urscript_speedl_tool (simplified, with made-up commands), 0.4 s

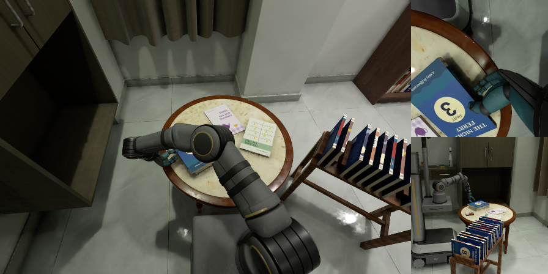R -128 710 435, 72 37 59, -29 93 -23, 25, tips 12 20 104, 20 58 105, 5 58 105. Base. Camera 1233, 0 80 60, 100 0 0

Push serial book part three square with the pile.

speedl(in_tool([-0.002, -0.013, 0.022, 0.00, -0.04, -0.02]), a=5)
rq_move(178)
set_thumb([0.000, 0.000, 0.000])
set_index([0.000, 0.000, 0.000])
set_middle([0.000, 0.000, 0.000])
set_base([0.000, 0.000, 0.000])
